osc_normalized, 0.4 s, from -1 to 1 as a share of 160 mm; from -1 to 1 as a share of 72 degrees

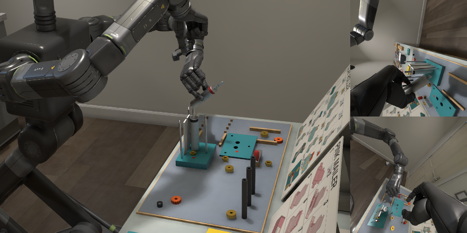R 484 -18 380, 0 3 -100, 18 98 4, 11, tips 15 28 124, 15 66 125, 7 44 74, -10 40 66, -21 39 60. L 490 100 185, 61 -23 -76, 32 95 -2, 11, tips 15 -29 124, 15 -64 125, 7 -45 63, -10 -43 56, -22 -42 51. Base. Camera 895 -1253 821, -31 84 -45, 94 32 -6

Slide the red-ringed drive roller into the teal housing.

[-0.002, -0.001, 0.004, 0.001, 0.001, 0.004, 0.77, 0.000, 0.000, 0.000, 0.000, 0.000, 0.000, 0.000, 0.000, 0.000, 0.000, 0.000, 0.000, 0.000, 0.000, 0.000, -0.024, -0.208, 0.268, -0.077, -0.186, -0.087, 1.00, 0.000, 0.000, 0.000, 0.000, 0.000, 0.000, 0.000, 0.000, 0.000, 0.000, 0.000, 0.000, 0.000, 0.000, 0.000, 0.000, 0.000, 0.000]
